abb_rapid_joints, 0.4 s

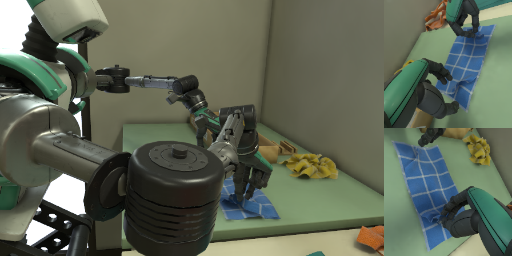R joints 95 45 -82 109 71 -66 27, 534 -67 33, -11 -8 -99, 77 62 -13, 0, tips 15 43 122, 23 55 124, 6 56 124, -10 43 56, -22 42 51. L joints 95 63 -79 121 76 -57 17, 513 127 68, 1 -1 -100, -74 68 -2, 45, tips 14 -17 124, 24 -77 126, 7 -76 125, -10 -40 66, -21 -39 60. Torso joints 140. Base. Camera 261 -689 377, 22 94 -26, 98 -21 4
T_ROB_R: MoveAbsJ [94.7,45.2,-81.8,109.0,70.8,-66.2,26.9], vmax, fine, tool0;
T_ROB_R: g_MoveTo 0.0;
T_ROB_R: Set_thumb [15.5,42.6,122.1];
T_ROB_R: Set_index [23.5,55.1,124.2];
T_ROB_R: Set_middle [6.3,56.0,123.7];
T_ROB_R: Set_ring [-10.3,43.2,55.6];
T_ROB_R: Set_little [-21.8,41.5,50.7];
T_ROB_L: MoveAbsJ [94.6,63.5,-78.8,121.1,76.2,-57.2,17.3], vmax, fine, tool0;
T_ROB_L: g_MoveTo 44.6;
T_ROB_L: Set_thumb [14.4,-17.0,124.2];
T_ROB_L: Set_index [23.9,-76.7,125.5];
T_ROB_L: Set_middle [6.6,-76.4,125.3];
T_ROB_L: Set_ring [-9.7,-39.9,65.7];
T_ROB_L: Set_little [-21.2,-39.2,59.5];
Set_torso [140.2];
Set_base [0.0,0.0,0.0];

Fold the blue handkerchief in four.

T_ROB_R: MoveAbsJ [100.8,36.2,-83.5,98.0,80.7,-79.4,23.3], vmax, fine, tool0;
T_ROB_R: Set_thumb [15.7,47.2,120.4];
T_ROB_R: Set_index [22.5,51.1,123.1];
T_ROB_R: Set_middle [6.3,54.0,122.7];
T_ROB_R: Set_ring [-10.5,42.9,55.6];
T_ROB_R: Set_little [-21.0,40.7,51.4];
T_ROB_L: MoveAbsJ [95.0,63.6,-78.5,121.3,76.5,-57.5,17.4], vmax, fine, tool0;
T_ROB_L: g_MoveTo 44.5;
T_ROB_L: Set_thumb [14.5,-16.7,124.2];
T_ROB_L: Set_index [23.9,-77.0,125.5];
T_ROB_L: Set_middle [6.6,-76.1,125.3];
T_ROB_L: Set_ring [-9.7,-39.8,65.7];
T_ROB_L: Set_little [-20.6,-38.8,58.8];
Set_torso [138.4];
Set_base [-0.1,0.1,0.0];
